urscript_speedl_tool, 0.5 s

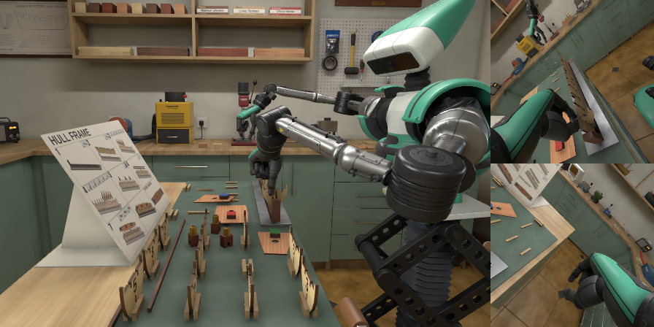R 5 162 1413, 0 100 0, -98 0 -21, 5, tips 15 33 124, 16 61 125, 6 43 74, -10 40 66, -22 39 60. L 67 238 856, -1 100 6, 9 6 -99, 0, tips 16 -39 124, 17 -55 126, 7 -45 62, -11 -43 56, -22 -42 51. Base. Camera 335, 0 19 98, 100 -1 0

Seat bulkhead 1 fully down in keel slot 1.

speedl(in_tool([0.000, 0.000, 0.000, 0.00, 0.00, 0.00]), a=5) # right
rq_move(242) # right
set_thumb([0.000, 0.000, 0.000]) # right
set_index([0.000, 0.000, 0.000]) # right
set_middle([0.000, 0.000, 0.000]) # right
set_ring([0.000, 0.000, 0.000]) # right
set_little([0.000, 0.000, 0.000]) # right
speedl(in_tool([0.000, 0.000, 0.000, 0.00, 0.00, 0.00]), a=5) # left
rq_move(248) # left
set_thumb([-0.002, 0.016, 0.002]) # left
set_index([-0.002, -0.019, 0.003]) # left
set_middle([0.000, 0.000, 0.000]) # left
set_ring([0.000, 0.000, 0.000]) # left
set_little([0.000, 0.000, 0.000]) # left
set_base([0.000, 0.000, 0.000])
